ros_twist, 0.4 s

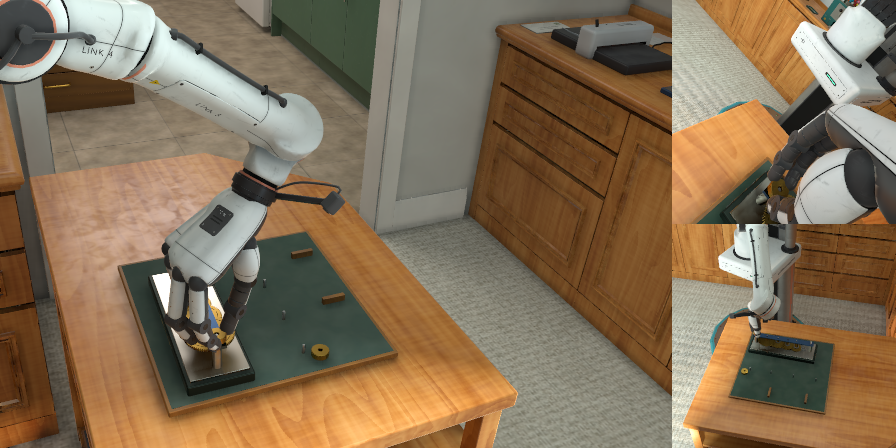R 459 298 103, 0 -1 -100, -77 -64 0, 14, tips 19 50 175, 35 84 177, 9 86 177, -15 61 79, -31 60 72. Base. Camera 506 -515 792, 11 84 -53, 99 -9 7

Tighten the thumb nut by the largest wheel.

twist: {linear: {x: 0.001, y: 0.000, z: 0.000}, angular: {x: 0.01, y: 0.01, z: -0.12}}
gripper: {position: 0.000}
thumb: {thumb_x: 0.003, thumb_y: 0.000, thumb_z: 0.000}
index: {index_x: 0.000, index_y: 0.000, index_z: 0.000}
middle: {middle_x: 0.000, middle_y: 0.000, middle_z: 0.000}
ring: {ring_x: 0.000, ring_y: 0.000, ring_z: 0.000}
little: {little_x: 0.000, little_y: 0.000, little_z: 0.000}
cmd_vel: {linear: {x: 0.000, y: 0.000}, angular: {z: 0.000}}
